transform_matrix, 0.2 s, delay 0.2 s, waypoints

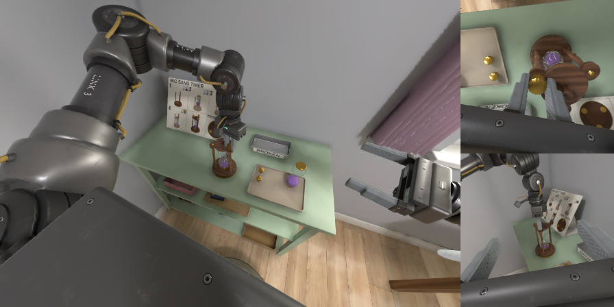R 427 -134 1184, 25 97 -7, 97 -24 8, 110. L 509 224 1006, 0 0 -100, 23 97 0, 24. Camera 121 34 1450, 59 29 -75, 44 -90 0
right matrix: -0.062 0.967 0.249 0.427 0.088 -0.243 0.966 -0.134 0.994 0.082 -0.070 1.184; gripper: 0.110
left matrix: -0.972 0.235 -0.001 0.509 0.235 0.972 0.000 0.224 0.000 -0.001 -1.000 1.006; gripper: 0.024

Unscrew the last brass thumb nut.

right matrix: -0.063 0.967 0.249 0.426 0.088 -0.243 0.966 -0.134 0.994 0.083 -0.070 1.184
left matrix: -1.000 0.024 -0.001 0.509 0.024 1.000 0.000 0.225 0.001 0.000 -1.000 1.005; gripper: 0.000
